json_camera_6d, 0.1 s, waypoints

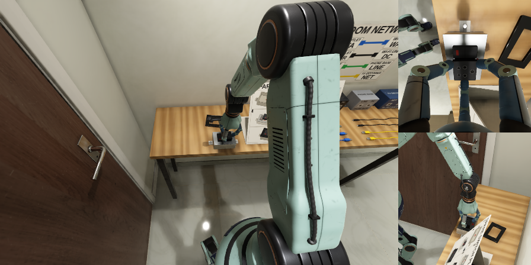R 137 11 806, 0 61 80, 45 -71 54, 45, tips 0 -32 146, 29 16 146, -23 13 145. Base. Camera 712, 0 -61 -79
{"arm": {"position": [0.137, 0.011, 0.806], "rotation": [-0.893, -0.357, 0.273, 0.449, -0.711, 0.541], "gripper": 0.045, "thumb": [0.000, -0.032, 0.146], "index": [0.029, 0.016, 0.146], "middle": [-0.023, 0.013, 0.145]}, "base": [0.000, 0.000, 0.000]}

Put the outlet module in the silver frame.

{"arm": {"position": [0.137, 0.014, 0.809], "rotation": [-0.894, -0.356, 0.272, 0.448, -0.711, 0.542], "gripper": 0.030, "thumb": [0.001, -0.009, 0.136], "index": [0.004, -0.005, 0.133], "middle": [-0.008, 0.002, 0.138]}, "base": [0.000, 0.000, 0.000]}
